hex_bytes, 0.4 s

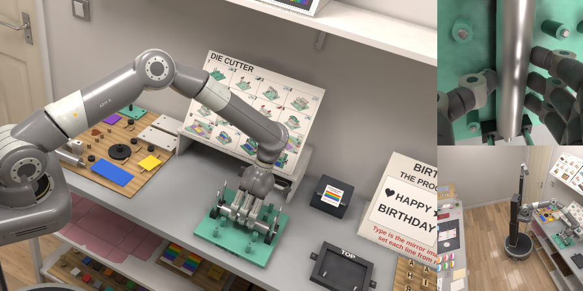R 230 959 910, -12 97 -23, -43 -26 -87, 29, tips 0 -25 174, 30 28 178, 0 28 178, -30 28 178. Camera 1011, 9 60 79, 99 -15 0

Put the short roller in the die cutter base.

7FE80280E800800800BE18006BD86D8008DA82C8008D382C8008D982C
